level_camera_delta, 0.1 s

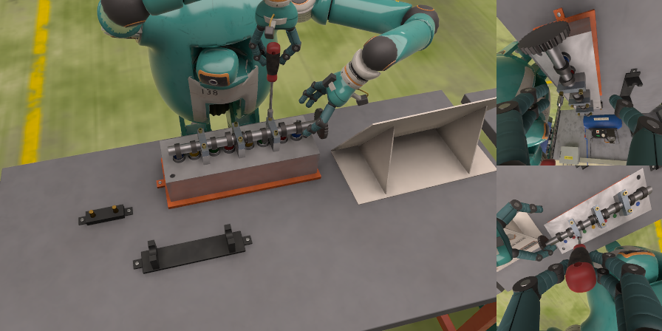R 54 639 828, -1 100 1, -98 -1 19, 20, tips 0 -19 144, 12 22 147, -12 14 145. L 139 772 770, -57 82 4, -6 0 -100, 90, tips 0 54 146, 12 -53 147, -12 -53 147. Base. Camera 991, -1 78 62, 100 1 0

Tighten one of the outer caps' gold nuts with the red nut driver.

R501501500500500500485t500522490i500477491m500488495 L500500500500500500501t500500500i500500501m500500501 B500500500
